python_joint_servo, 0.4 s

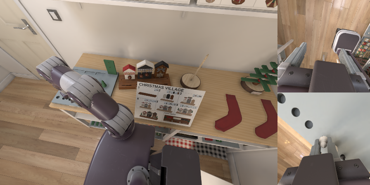R joints 23 47 28 74 -8 20 19, 513 -388 80, 17 -12 -98, -57 -82 0, 22. L joints 48 18 25 105 0 33 -48, 301 454 208, 0 0 -100, 0 -100 0, 94. Torso joints 753. Base. Head -80 59. Camera -45 -66 833, 9 -51 -86, -98 -17 0
right.servo_j([0.396, 0.821, 0.486, 1.290, -0.133, 0.341, 0.332])
right.gripper.move(0.022)
left.servo_j([0.837, 0.308, 0.436, 1.824, 0.000, 0.574, -0.837])
left.gripper.move(0.094)
torso.move(0.753)
base.move(0.000, 0.000, 0.000)
head.move(-1.396, 1.029)

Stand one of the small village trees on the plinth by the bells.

right.servo_j([0.555, 0.671, 0.478, 1.407, -0.030, 0.382, 0.057])
right.gripper.move(0.018)
